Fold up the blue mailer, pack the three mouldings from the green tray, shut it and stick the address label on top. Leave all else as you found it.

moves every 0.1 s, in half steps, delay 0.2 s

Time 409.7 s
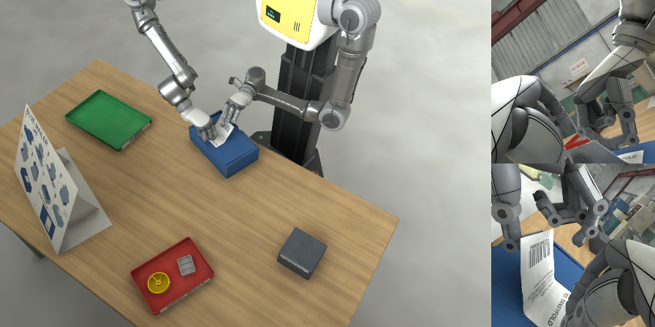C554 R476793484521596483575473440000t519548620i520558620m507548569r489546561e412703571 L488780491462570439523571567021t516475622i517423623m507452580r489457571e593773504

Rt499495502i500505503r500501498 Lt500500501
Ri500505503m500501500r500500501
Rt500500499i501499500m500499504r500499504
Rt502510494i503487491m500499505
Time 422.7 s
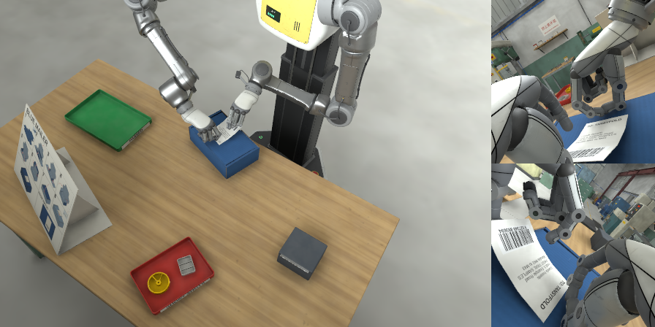C554 R476794484521596483575473440000t520549618i524560620m507549565r489547559e413704571 L496787497472589465534543583021t515475622i517423623m507452580r489457571e600773510

Rt503512493i503484490m500498504r500499503
Rt504517488i505479484m500499504r500499503 Lt500500501
Rt504517489i506483487r500500501
Rt503514492i505486491m500501499r500501498
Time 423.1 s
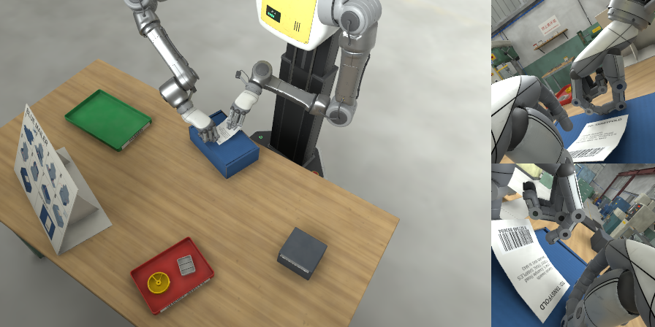C554 R476794484521596483575473440000t520548618i520559619m507548568r489546561e413704571 L496787497472589465534543583021t515475622i517423623m507452580r489457571e600773510

Rt502509496i504491495m500501497
Rt501504499i503495499r500501498
Rt499498501i501500501m500501497r500501498 Lt500501499
Rt499494503i496504503
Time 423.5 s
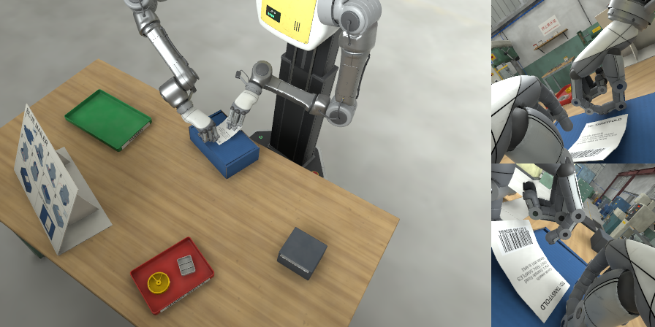C554 R476794484521596483575473440000t520549618i525559619m507549566r489547559e413704571 L496787497472589465534543583021t515475623i517423623m507452580r489457571e600773510

Rt501504498i499494497m500499502r500499501
Rt503514491i503484488m500499504r500499503
Rt504517489i504481485
Ri505483488r500500501 Lt500499500
